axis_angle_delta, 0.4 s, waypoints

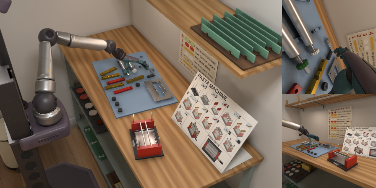R 624 143 57, 2 -48 -87, 100 5 0, 96, tips 15 -36 107, 21 130 107, 4 128 110, -12 127 107, -31 123 85. Base. Camera -47 -1334 1290, 33 68 -65, 90 -44 -1

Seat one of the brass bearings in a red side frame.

position: -0.1 -0.1 -0.6; thumb: 0.0 0.7 0.4; index: -0.1 -0.5 0.3; middle: 0.0 -0.3 0.1; ring: 0.0 -0.4 0.4; little: 0.2 -0.4 0.6
